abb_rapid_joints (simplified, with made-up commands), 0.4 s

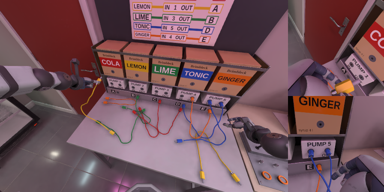R joints 139 112 65 137 75 29 -3, 409 -413 192, 52 37 -77, 57 -82 0, 17, tips 13 19 105, 13 59 105, 6 36 62, -8 34 56. L joints 155 29 5 106 6 -3 65, 604 260 287, 53 -70 -47, -50 -71 50, 6, tips 11 -26 104, 14 -52 105, 5 -38 52, -8 -37 47. Torso joints 814. Base. Head 0 45. Camera 134 0 650, 71 0 -71, 0 -100 0
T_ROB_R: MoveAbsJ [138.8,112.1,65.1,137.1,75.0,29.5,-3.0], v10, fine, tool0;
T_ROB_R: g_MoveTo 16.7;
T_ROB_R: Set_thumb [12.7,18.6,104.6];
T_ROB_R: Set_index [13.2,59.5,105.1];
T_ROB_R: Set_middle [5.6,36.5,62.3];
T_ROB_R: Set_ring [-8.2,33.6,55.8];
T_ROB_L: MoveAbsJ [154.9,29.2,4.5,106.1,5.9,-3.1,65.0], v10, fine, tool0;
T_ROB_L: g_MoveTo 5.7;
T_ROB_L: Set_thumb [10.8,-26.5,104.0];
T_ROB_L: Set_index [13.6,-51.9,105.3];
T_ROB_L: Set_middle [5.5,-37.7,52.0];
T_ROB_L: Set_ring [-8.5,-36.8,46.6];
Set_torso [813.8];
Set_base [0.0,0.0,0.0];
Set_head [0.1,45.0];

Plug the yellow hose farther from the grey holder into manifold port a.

T_ROB_R: MoveAbsJ [138.8,112.1,65.1,137.1,75.0,29.4,-3.1], v10, fine, tool0;
T_ROB_R: Set_thumb [12.6,18.8,104.6];
T_ROB_R: Set_index [13.1,59.3,105.1];
T_ROB_R: Set_middle [5.6,36.2,61.8];
T_ROB_R: Set_ring [-8.2,33.6,55.7];
T_ROB_L: MoveAbsJ [140.3,16.7,8.2,104.3,17.3,14.9,76.6], v300, fine, tool0;
T_ROB_L: g_MoveTo 0.0;
T_ROB_L: Set_thumb [13.8,-40.5,99.0];
T_ROB_L: Set_index [15.7,-36.8,99.8];
T_ROB_L: Set_middle [5.5,-37.8,52.0];
T_ROB_L: Set_ring [-8.5,-36.9,46.6];
Set_base [0.1,0.1,0.0];
